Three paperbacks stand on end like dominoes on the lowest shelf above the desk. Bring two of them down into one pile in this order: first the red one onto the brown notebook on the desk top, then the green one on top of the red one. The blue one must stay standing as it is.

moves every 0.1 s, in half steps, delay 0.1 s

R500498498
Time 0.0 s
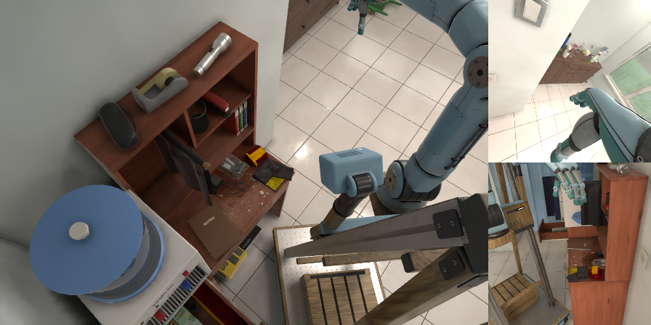C562 R585675482500600500490500600096t515488623i521606624m504606625r487607622l472604602e616609364

R492504497502494498500t500503501i500497501m500496500r500496500l500497501
R479514493509484495500t500507501i500493501m500493500r500493500l500495503
R465526489514474490500t500510501i500490501m500490500r500490500l500493504
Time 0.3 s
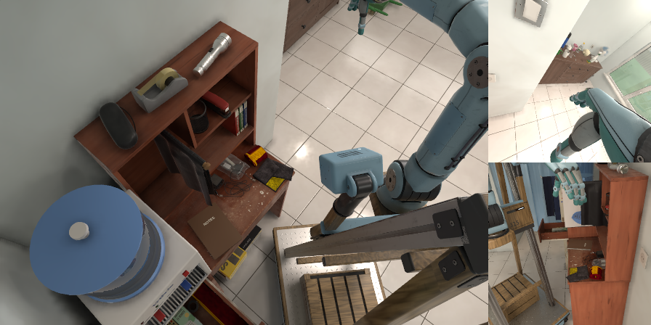C562 R584675482500600501489500599096t515489624i521604625m504604625r488604622l472602603e616609364

R454534483518464488500t500511500i500490500m500489500r500490500l500494503
R448538482522460485500t500510500i500490500m500489500r500489500l501494503
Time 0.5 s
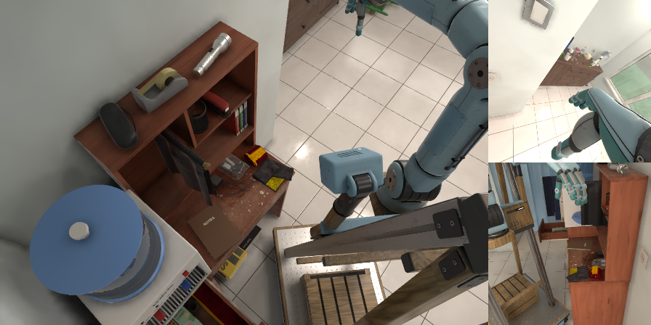C562 R581677482503600505481496598085t515497624i521596626m504598625r488598622l472598606e616609363

R444540480522458485500t500511500i500490500m500489500r500489500l501494503
R444542480524458485500t500511500i500489500m500489500r500489500l500492502
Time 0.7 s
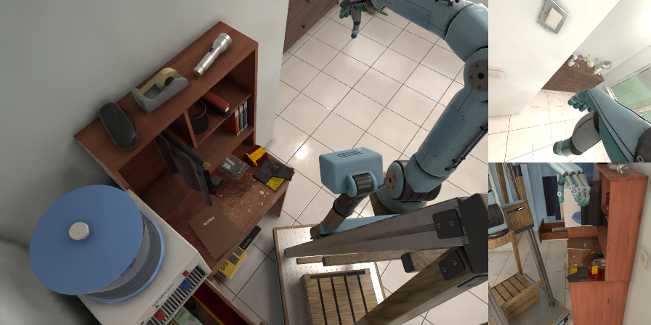C562 R578680481506599511470491595072t515503624i521590626m504591625r488591622l472595607e616609362

R445544478524456485500t500511500i500489500m500489500r500489500l500491502
R445544478524456485500t500511500i500489500m500489500r500489500l500491500
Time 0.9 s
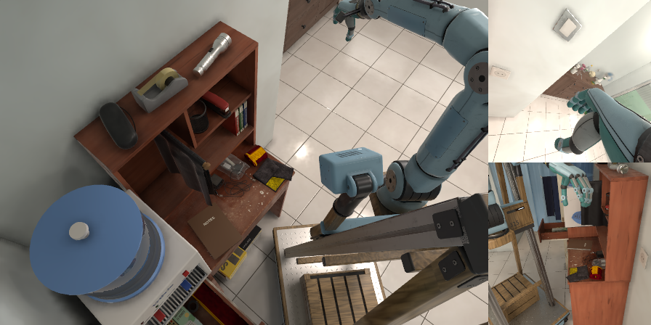C562 R573684480509598518459487590058t515510624i521583626m504584625r488584622l473588610e615609361

R443544475524458485500t500510500i500489500m500489500r500489500l500493499
R443544473525458483500t500508500i500495500m500495500r500495500
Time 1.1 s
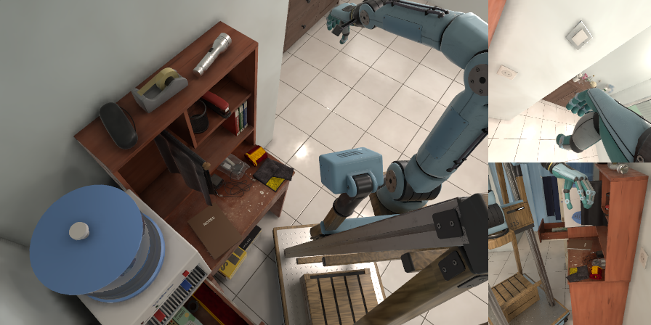C562 R569687478510596526447483583045t515516624i521576626m504577625r488577622l473581611e615609361

R444544471525458483500t500502500i500496500m500496500r500496500l499495499
R444544469525458483500t500499500i500499500m500499500
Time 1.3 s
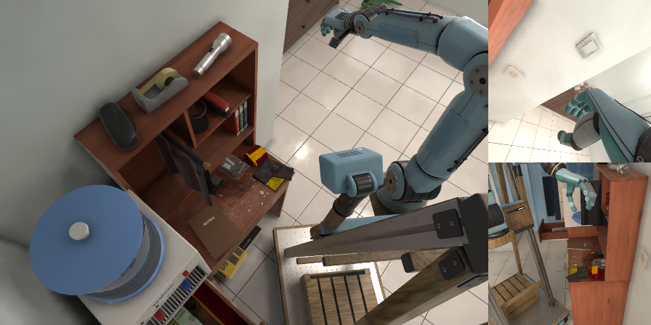C562 R564691477511593534437480575036t515521624i521572626m504573625r488573622l473578609e615609361

R446544470524458485500t501507498i500494499m500496499l500496500
R446546468524460485500t500501500i500499500m500499500l500499500
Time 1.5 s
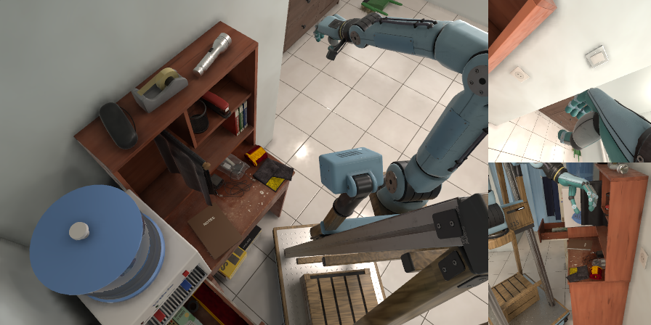C562 R560694475511590541428479566036t515520624i521571626m504571625r488571622l472575609e614609361

R444546465527460484500t500504500i500498500m500499500l500499500
R445546464527460484500t499498501i500502500m500501500l500499500
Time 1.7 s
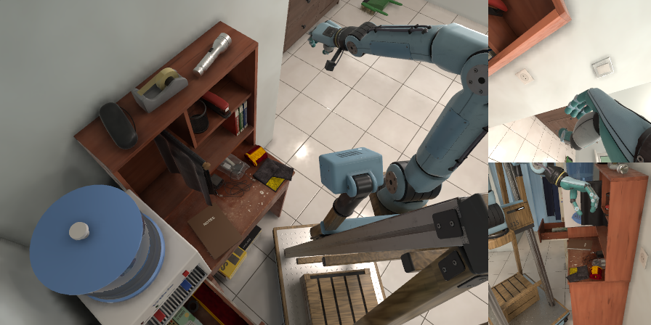C562 R555698473509587549420477556031t515524624i521569625m504570625r488571622l472574609e614609363

R445544464529460484500i500502500
R445544464527460484500t500499500
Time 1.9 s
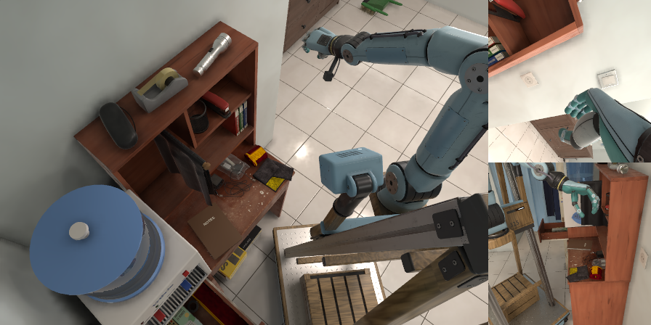C562 R551701470508582556413478545031t515524624i521569625m504570625r488571622l472574609e613610365

R445544462527460484500
R447544460529460484500
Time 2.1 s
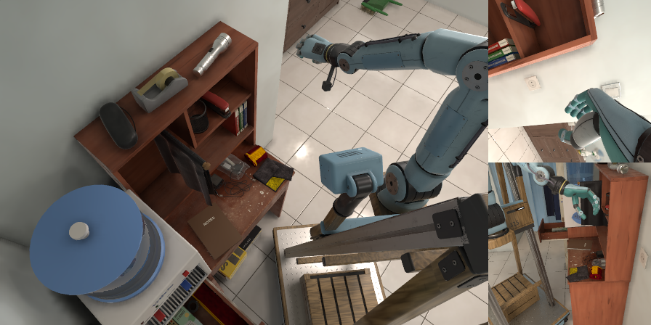C562 R546705468505577563408479533033t515523624i521571625m504571625r488571622l472573609e612610367

R447544460529460484500
R450546458528460486500
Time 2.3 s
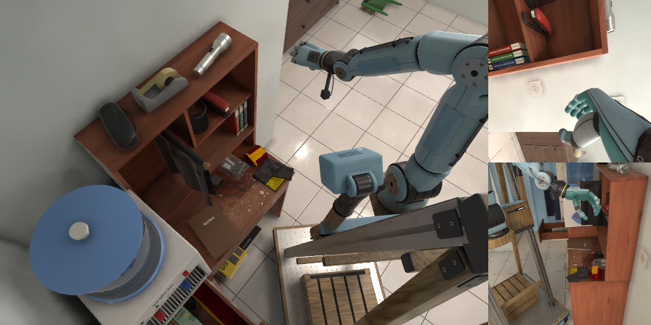C562 R542708465501572569404481521033t515523624i521571625m504571625r488571622l472573609e611610370

R450546458528460486500
R450546458528460486500
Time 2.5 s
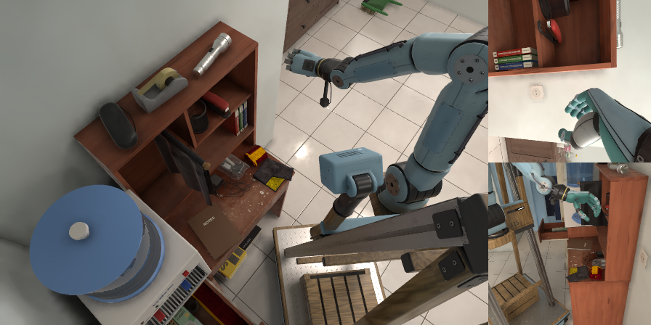C562 R538712462496567575402484509033t515523624i521571625m504571625r488571622l472573609e610611374

R450546458529460484500
R450546458531460484500
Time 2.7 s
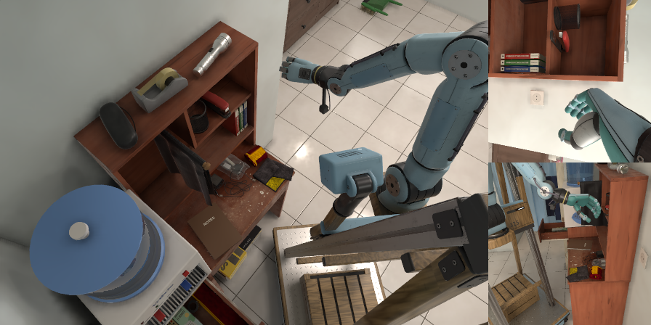C562 R533715459490561579401488497033t515523624i521571625m504571625r488571622l472573609e608612378

R450546458531462484500
R450546458530462486500
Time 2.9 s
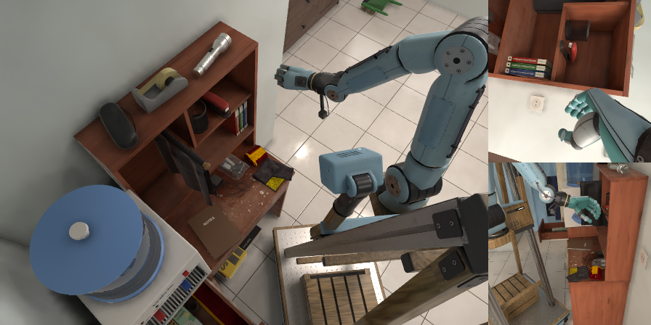C562 R529719456484554582401493485033t515523624i521571625m504571625r488571622l472573609e605614382

R450546458530462486500
R452548458530462486500
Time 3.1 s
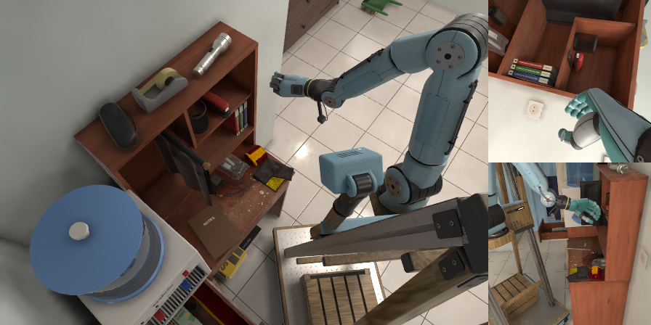C562 R525722453477548585403499475033t515523624i521571625m504571625r488571622l472573609e602615387

R454548459530462486500
R454548459530462486500
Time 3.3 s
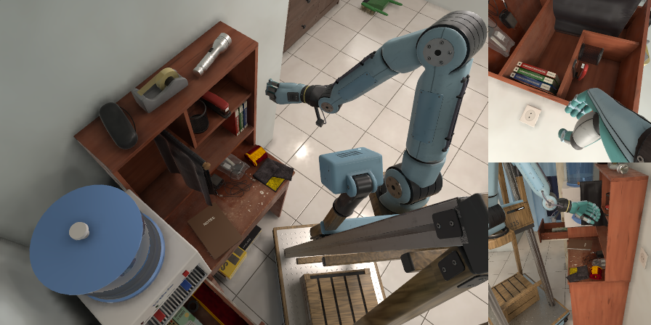C562 R520726450470542586407505465033t515523624i521571625m504571625r488571622l472573609e599618391

R454546459532462487500
R454546459532462489500
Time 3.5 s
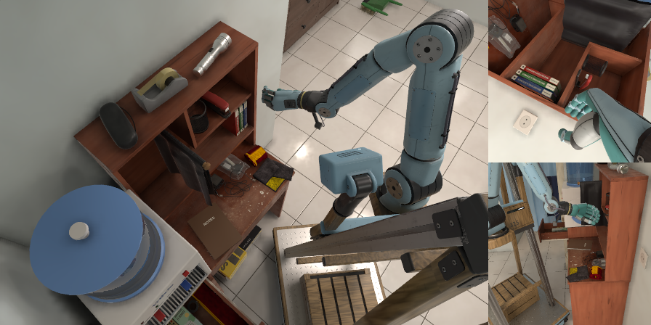C562 R516730446463536585411512456033t515523624i521571625m504571625r488571622l472573609e596620396

R455546463532462489500
R455546465534462489500
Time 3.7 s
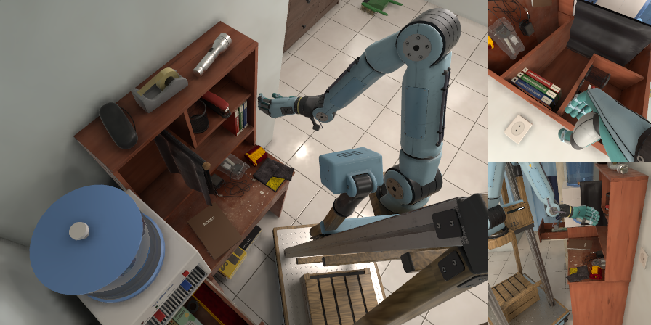C562 R512733443455529584417519448033t515523624i521571625m504571625r488571622l472573609e592623400

R455546465534462489500
R456546467534462489500
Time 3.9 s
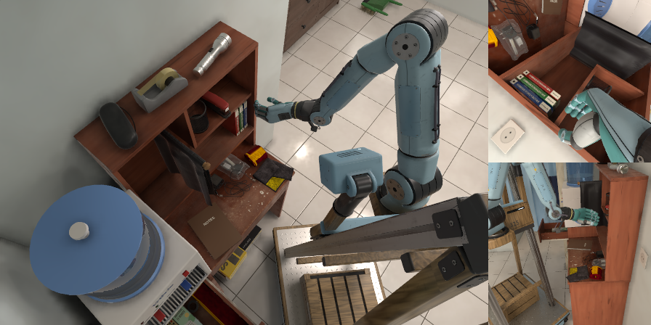C562 R508737440447523581423527442033t515523624i521571625m504571625r488571622l472573609e588626403

R458544470534464489500
R459540474536464489500
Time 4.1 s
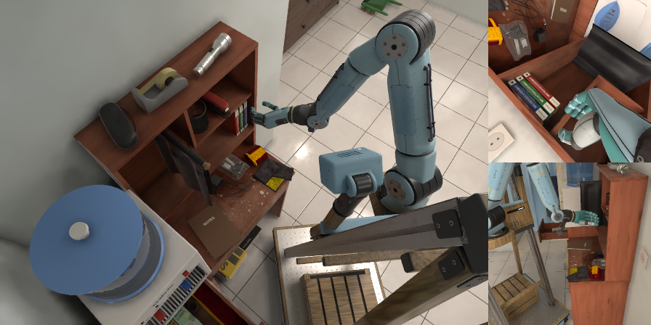C562 R504741438439518577430535437033t515523624i521571625m504571625r488571622l472573609e584630406

R459538476536464491500
R462534482536466491500
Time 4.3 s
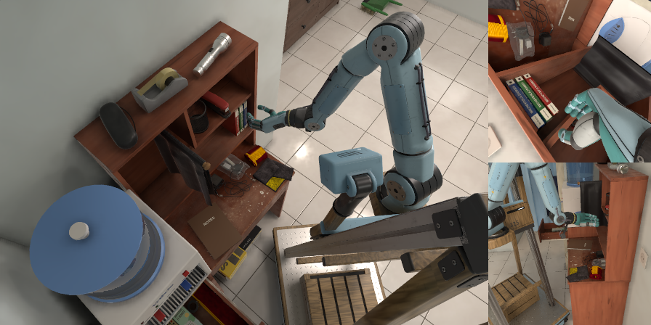C562 R501744436432512573438544435033t515523624i521571625m504571625r488571622l472573609e580633409

R464530487535468493500
R469524491531472493500
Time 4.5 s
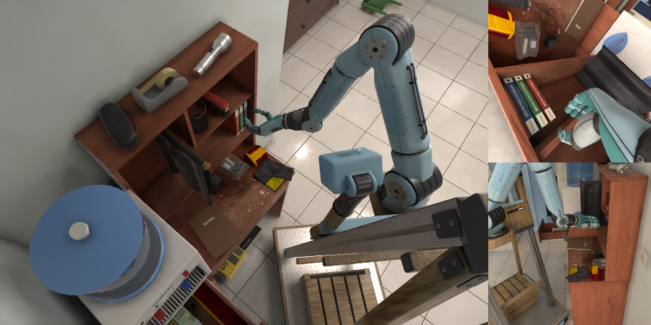C562 R497746434426507567445552434033t515523624i521571625m504571625r488571622l472573609e577635410

R474518496527476494500
R484512498517484496500
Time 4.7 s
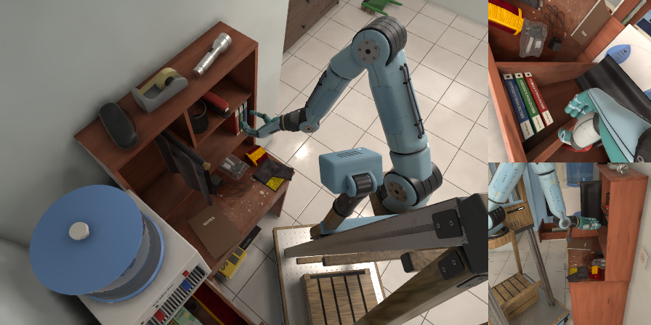C562 R494748433421502561452558435033t515523624i521571625m504571625r488571622l472573609e575637411

R492504499510490498500
hold
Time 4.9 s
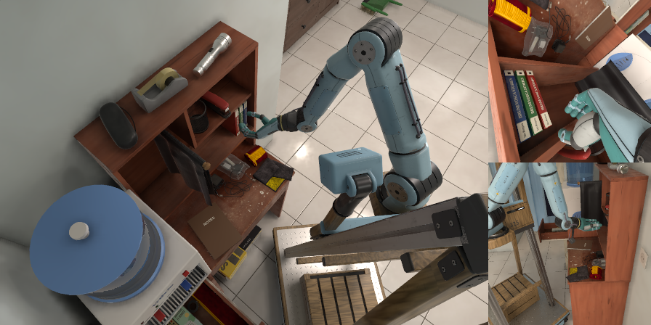C562 R493749433418500557455562436033t515523624i521571625m504571625r488571622l472573609e574638412

hold
R500498498500500500500
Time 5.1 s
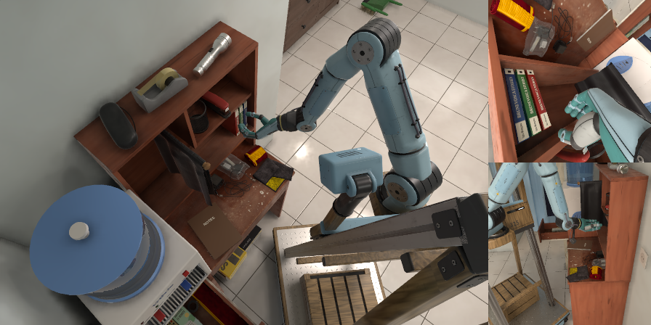C562 R493749433417500556456563436033t515523624i521571625m504571625r488571622l472573609e574638412

hold
R496498501
R476502513500506500500
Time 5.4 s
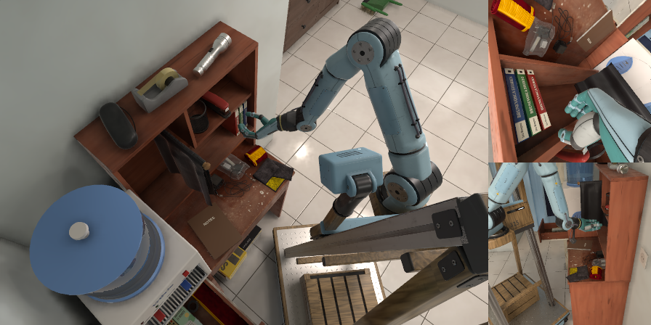C562 R493749433417500556456563436033t515523624i521571625m504571625r488571622l472573609e574638412

R456504526500512500500
R442506536500516500500
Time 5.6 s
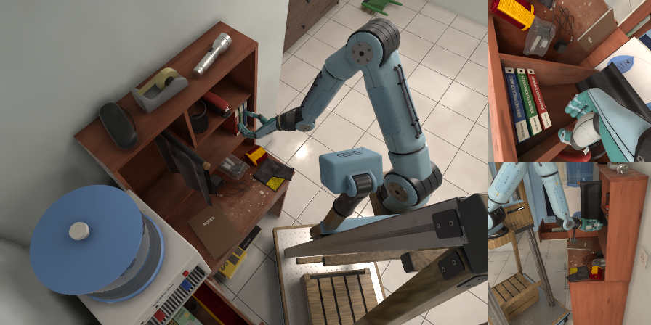C562 R490750435419500558455563437033t515523624i521571625m504571625r488571622l472573609e572639412

R441504542500516500500
R447502543500512500500
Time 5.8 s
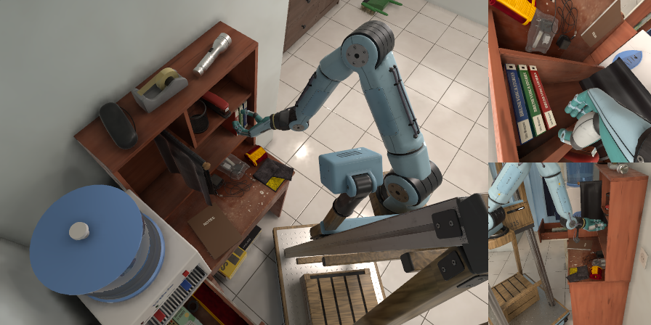C562 R485750438421500562452563439033t515523624i521571625m504571625r488571622l472573609e569641411

R455502542
R467506533
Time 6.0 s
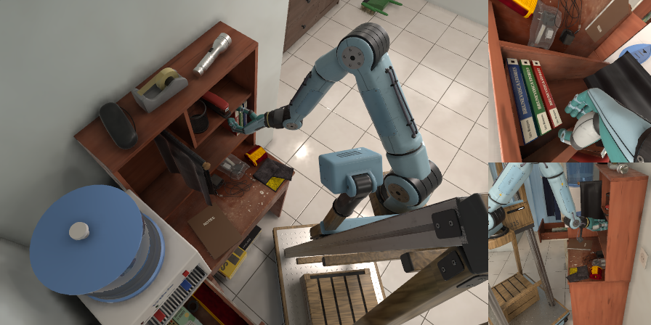C562 R481751442423500564450563440033t515523624i521571625m504571625r488571622l472573609e568642412

R478510525
R488512514
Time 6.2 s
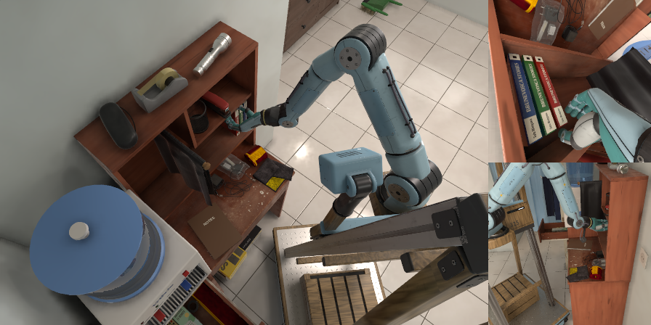C562 R479751445423500564450563441033t515523624i521571625m504571625r488571622l472573609e567644413

R493510503
R491506493
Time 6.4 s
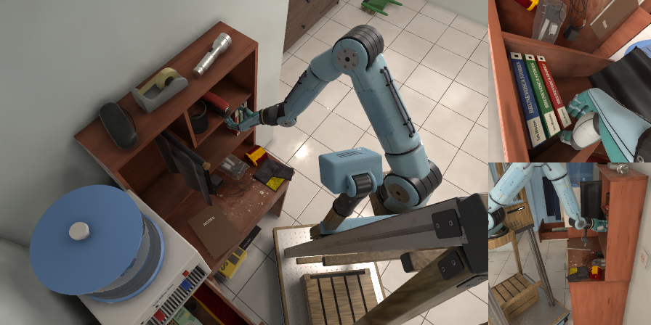C562 R478753445423500564450563441033t515522624i521571625m504571625r488571622l472573609e566645414

R487502482
R481500475
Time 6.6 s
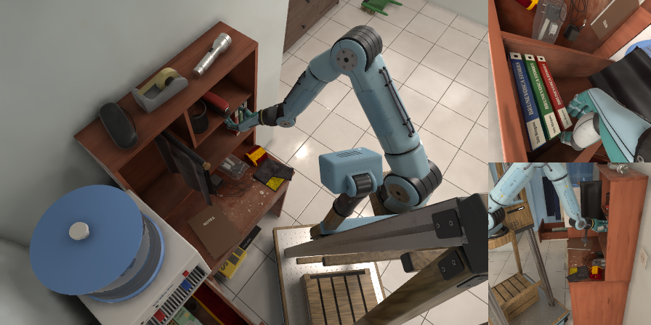C562 R477753444423500564450563441035t514521624i521571625m504571625r488571622l472573609e565645413

R476500470
R475500466
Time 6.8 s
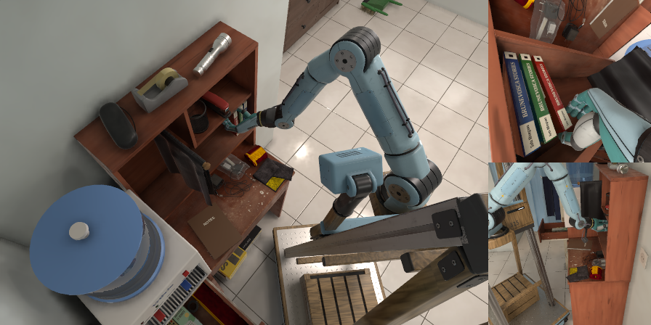C562 R475753442423500564450563441035t514521624i521571625m504571625r488571622l472573609e564645412

R474498468t502503500
R479486479t503503500
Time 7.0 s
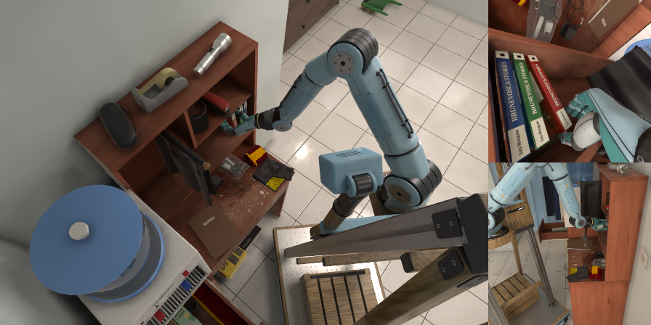C562 R473753440423500564450563441035t513521624i521571625m504571625r488571622l472573609e562645411

R483476489t503503500
R490476497
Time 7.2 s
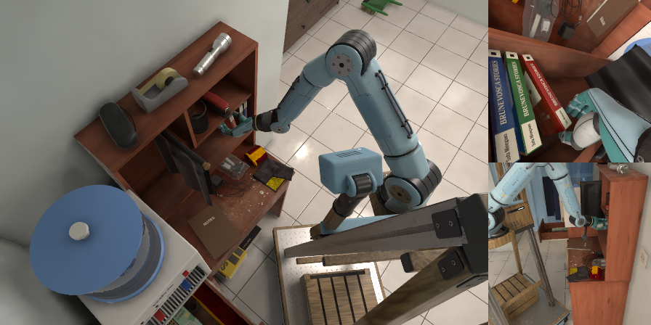C562 R471752439423500564450563441032t516523624i521571625m504571625r488571622l472573609e562645409

hold
Rt499499500
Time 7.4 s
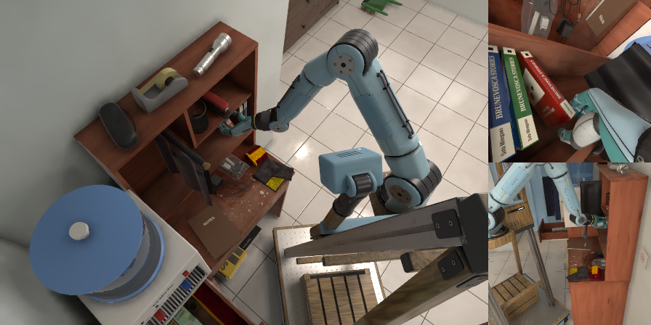C562 R471750439423500564450563441032t516524624i521571625m504571625r488571622l472573609e562644409

hold
hold
hold
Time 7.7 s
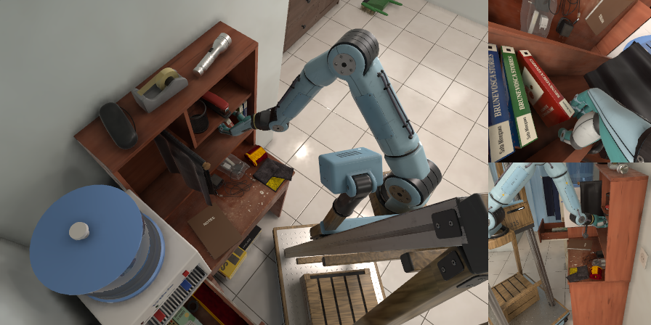C562 R471750439423500564450563441033t515523624i521571625m504571625r488571622l472573609e562644409

hold
R502496498
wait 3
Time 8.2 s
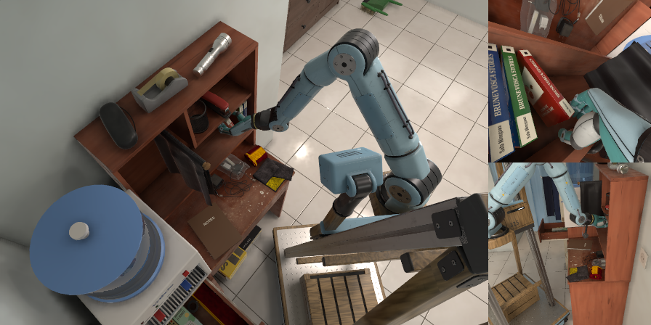C562 R471750439423500564450563441033t515523624i521571625m504571625r488571622l472573609e562643408

R502498500498500502500
R497506508489502504500
R491514517481506507500
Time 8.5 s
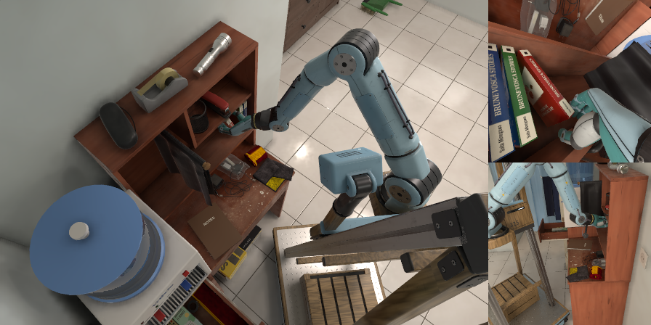C562 R471750439423500564450563440033t515523624i521571625m504571625r488571622l472573609e563644409

R489524523471510508500
R491528523465514505500
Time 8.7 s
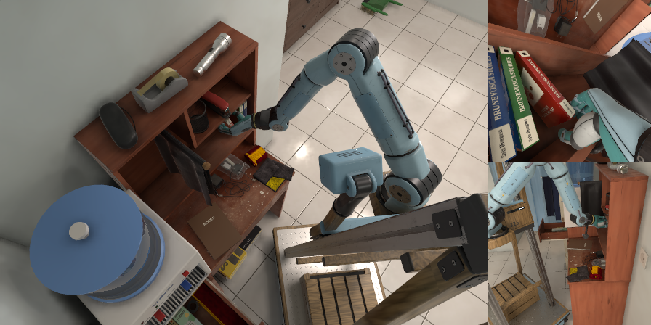C562 R470751440424502565448558438033t515523624i521571625m504571625r488571622l472573609e563646412

R495536518462516498500
R500540516460516494500e513526538
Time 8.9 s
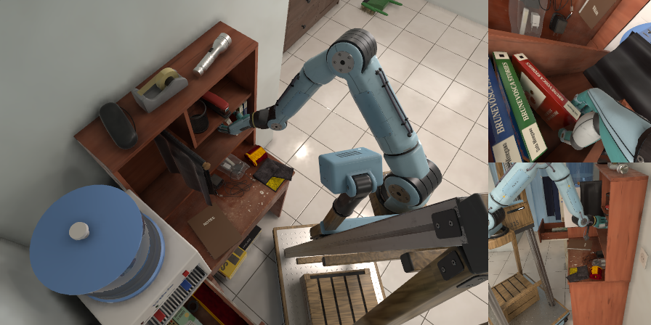C562 R469754442427508568444551434033t515523624i521571625m504571625r488571622l472573609e563648415

R502544510459516492500
R507544509461516490500
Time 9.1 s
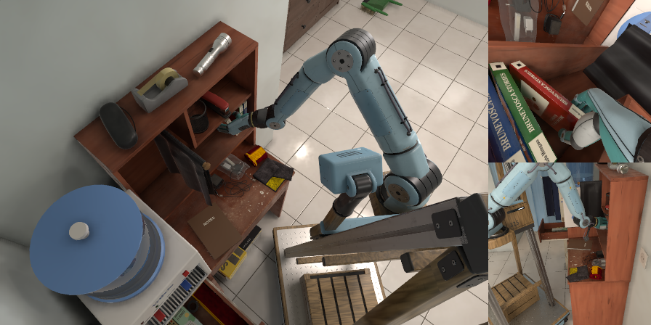C562 R469758444430517570442544431033t515523624i521571625m504571625r488571622l472573609e564650418

R508538503467512489500
R510534501475508490500i500499500
